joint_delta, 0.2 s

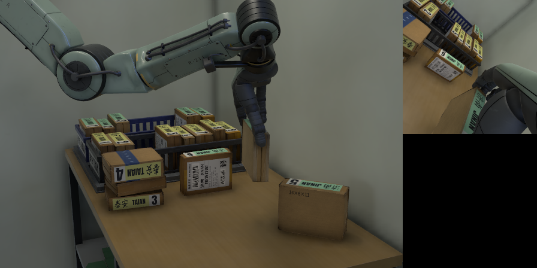R joints 43 40 73 42 -112 -97, 596 -318 217, 16 -6 -99, 39 92 0, 115, tips 20 -19 143, 27 133 144, 5 131 147, -16 127 145. Torso joints 678. Base. Camera -23 -1221 521, 46 84 -27, 88 -48 -1

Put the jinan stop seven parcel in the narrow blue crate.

R443510516507507552500t498506501i500492503m500490502r500500500 B500500500
